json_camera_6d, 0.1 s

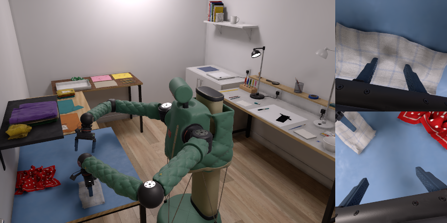R -553 259 1781, -7 100 -2, -98 -7 17, 110. L -456 467 1571, 0 92 39, -41 -36 84, 61. Base. Camera 1065, 0 -92 -40
{"right": {"position": [-0.553, 0.259, 1.781], "rotation": [-0.171, -0.032, -0.985, -0.983, -0.068, 0.173], "gripper": 0.110}, "left": {"position": [-0.456, 0.467, 1.571], "rotation": [-0.913, 0.162, -0.375, -0.409, -0.359, 0.839], "gripper": 0.061}, "base": [0.000, 0.000, 0.000]}

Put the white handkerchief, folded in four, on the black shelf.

{"right": {"position": [-0.553, 0.259, 1.781], "rotation": [-0.171, -0.033, -0.985, -0.983, -0.068, 0.173], "gripper": 0.110}, "left": {"position": [-0.456, 0.468, 1.571], "rotation": [-0.913, 0.162, -0.375, -0.409, -0.359, 0.839], "gripper": 0.048}, "base": [0.000, 0.000, 0.000]}
